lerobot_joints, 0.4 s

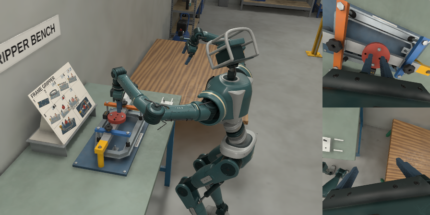R joints 129 66 -103 105 -86 91 -4, 477 -340 255, 40 -4 -92, 61 -73 30, 110. L joints 108 61 -90 82 -83 108 -130, 480 400 196, -1 1 -100, -46 89 1, 22. Torso joints 335. Base. Camera -434 1545 1086, 43 -74 -51, -85 -52 5
{"right_j1.pos": 128.8, "right_j2.pos": 65.6, "right_j3.pos": -103.1, "right_j4.pos": 104.9, "right_j5.pos": -85.6, "right_j6.pos": 90.6, "right_j7.pos": -4.2, "right_grip.pos": 100, "left_j1.pos": 108.1, "left_j2.pos": 60.8, "left_j3.pos": -89.6, "left_j4.pos": 82.4, "left_j5.pos": -83.5, "left_j6.pos": 107.9, "left_j7.pos": -130.3, "left_grip.pos": 20, "t1.pos": 334.8, "forward.pos": 0.0, "left.pos": 0.0, "turn_left.pos": 0.0}

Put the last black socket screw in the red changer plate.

{"right_j1.pos": 128.8, "right_j2.pos": 65.7, "right_j3.pos": -103.0, "right_j4.pos": 104.9, "right_j5.pos": -85.6, "right_j6.pos": 90.6, "right_j7.pos": -4.2, "right_grip.pos": 100, "left_j1.pos": 107.5, "left_j2.pos": 55.0, "left_j3.pos": -88.1, "left_j4.pos": 88.7, "left_j5.pos": -80.5, "left_j6.pos": 106.7, "left_j7.pos": -100.8, "left_grip.pos": 20, "t1.pos": 334.8, "forward.pos": 0.0, "left.pos": 0.0, "turn_left.pos": 0.0}
